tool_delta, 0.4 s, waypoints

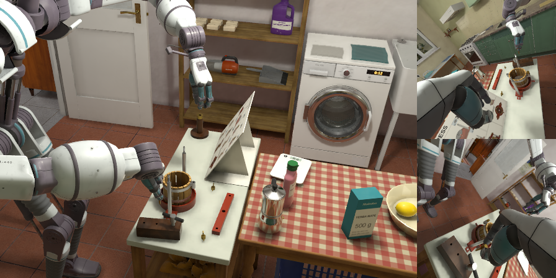R -139 884 1066, 25 96 9, -19 -5 98, 1, tips 22 43 153, 24 72 155, 9 56 80. L -16 776 1483, 0 100 0, -46 0 89, 19, tips 21 -39 153, 30 -78 155, 5 -78 155. Base. Camera 1061, 1 54 84, 100 -2 0

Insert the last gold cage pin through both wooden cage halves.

R418525490500500507499t501510497i502489496m500500500 L500500501500500500500t500500500
